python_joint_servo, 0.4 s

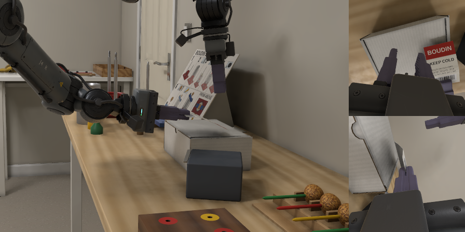R joints -17 12 -51 82 55 15 -71, 375 -107 997, 99 -2 -10, 10 0 99, 0. L joints 51 3 -63 65 -81 -48 109, 498 -29 1052, 13 -6 -99, -43 -90 0, 35. Torso joints 771. Base. Camera 29 -1175 1186, 29 94 -17, 96 -29 3
right.servo_j([-0.293, 0.201, -0.884, 1.424, 0.967, 0.266, -1.242])
right.gripper.move(0.000)
left.servo_j([0.886, 0.052, -1.104, 1.126, -1.407, -0.843, 1.909])
left.gripper.move(0.035)
torso.move(0.771)
base.move(0.000, 0.000, 0.000)

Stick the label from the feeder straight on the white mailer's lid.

right.servo_j([-0.200, 0.018, -0.899, 1.259, 0.962, 0.282, -1.296])
right.gripper.move(0.002)
